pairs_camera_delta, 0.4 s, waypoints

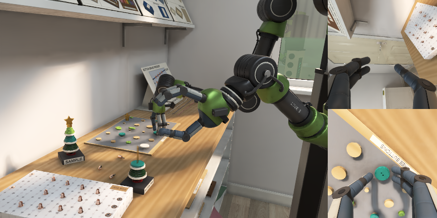R -31 97 1280, -3 96 26, 44 25 -86, 40, tips 0 -29 146, 12 28 147, -12 28 146. L 0 16 596, -96 16 -22, 9 95 29, 53, tips 0 35 145, 12 -35 146, -12 -35 146. Base. Camera 1265, 4 -96 -26

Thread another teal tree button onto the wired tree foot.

R: position x=+0 y=+7 z=+2 rotation rx=+0.0 ry=+0.0 rz=-0.1 grip=-1 thumb thumb_x=+0 thumb_y=+0 thumb_z=+0 index index_x=+0 index_y=+0 index_z=+0 middle middle_x=+0 middle_y=+0 middle_z=+0 | L: position x=+0 y=+0 z=+0 grip=+1 thumb thumb_x=+0 thumb_y=+0 thumb_z=+0 index index_x=+0 index_y=+0 index_z=+0 middle middle_x=+0 middle_y=+0 middle_z=+0 | base forward=+0 left=+0 turn_left=+0.0
